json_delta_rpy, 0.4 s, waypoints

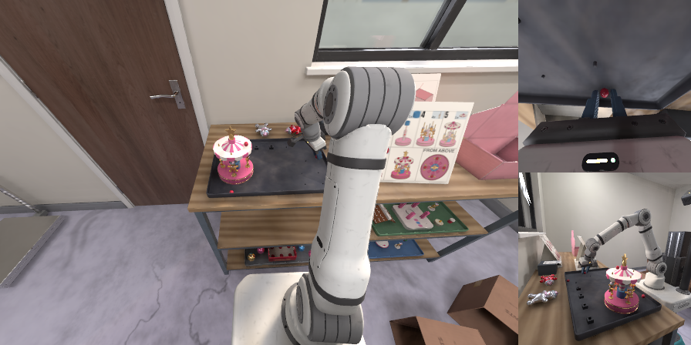R 603 -139 23, 12 -43 -90, 96 27 0, 21. Base. Camera 5 147 518, 71 -3 -71, -4 -100 0

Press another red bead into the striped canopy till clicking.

{"arm": {"position": {"x": 0.2, "y": 1.0, "z": 8.8}, "grip": 0.00}, "base": {"forward": 0.1, "left": 0.0, "turn_left": 0.0}}
